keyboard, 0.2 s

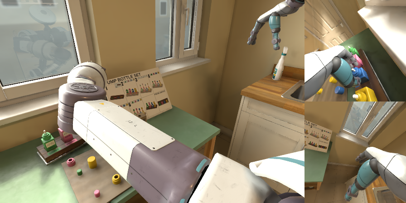R 499 135 814, 0 100 0, -24 0 97, 119, tips 21 -14 152, 30 130 154, 6 130 155. L -383 480 745, -3 100 -4, 62 5 78, 44, tips 21 -26 153, 34 -90 155, 9 -90 155. Base. Camera 1455, -1 46 89, 100 2 0

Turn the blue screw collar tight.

L> f1 x5 thumb 0 -4 0 index 0 4 0 middle 0 4 0
